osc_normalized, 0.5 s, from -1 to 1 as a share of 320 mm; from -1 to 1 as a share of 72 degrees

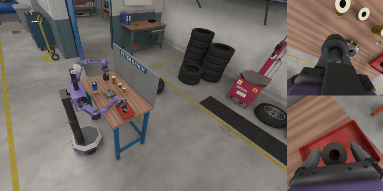R 564 -404 1087, 54 -18 -83, -31 -95 0, 94. L 503 194 1281, 0 0 -100, 42 -91 0, 41. Base. Camera -13 -1639 2517, 43 62 -66, 86 -50 9

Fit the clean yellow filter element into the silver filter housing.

[0.023, 0.055, 0.226, 0.001, -0.001, 0.022, -1.00, 0.000, 0.000, 0.000, 0.000, 0.000, 0.000, 0.33, 0.000, 0.000, 0.000]
